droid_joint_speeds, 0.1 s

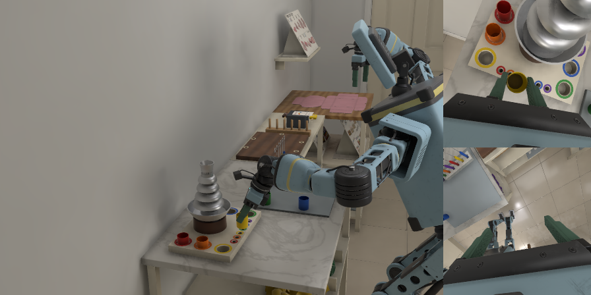R joints 161 58 -92 107 -56 115 -123, 386 -302 1197, 0 1 -100, 0 -100 -1, 110. L joints 130 96 -108 115 64 -64 49, 452 555 901, 45 20 -87, 40 -92 -1, 39. Torso joints 392. Base. Camera -383 1779 1676, 56 -76 -34, -81 -58 -4

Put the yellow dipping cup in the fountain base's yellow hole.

[0.00, 0.00, 0.00, 0.00, 0.00, 0.00, 0.00, 0.00, -0.13, 0.01, 0.12, -0.69, 0.35, 0.22, -0.59, 0.70, 0.000, 0.000, 0.000, 0.00]
